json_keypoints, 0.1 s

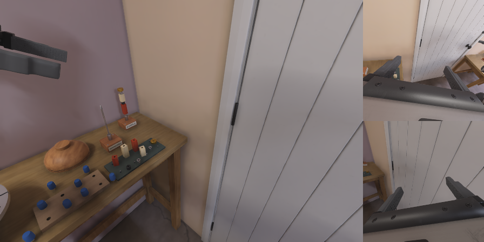R 338 -377 380, 92 35 -18, 39 -81 43, 110. L 294 323 418, 71 -60 -38, -64 -76 0, 110. Base. Head 22 32. Camera 123 34 469, 79 32 -52, 38 -93 0
{"right": {"points": [228.1, -419.0, 402.2, 312.9, -324.4, 352.4, 364.0, -430.2, 408.1]}, "left": {"points": [208.9, 394.4, 463.3, 252.0, 273.3, 417.5, 335.8, 372.7, 418.0]}, "base": [0.0, 0.0, 0.000], "head": [0.388, 0.550]}

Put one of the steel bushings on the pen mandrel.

{"right": {"points": [228.1, -419.0, 402.3, 312.9, -324.4, 352.5, 364.0, -430.2, 408.2]}, "left": {"points": [241.5, 393.2, 429.6, 282.8, 279.0, 367.2, 361.9, 382.2, 366.3]}, "base": [-0.2, 0.0, 0.000]}
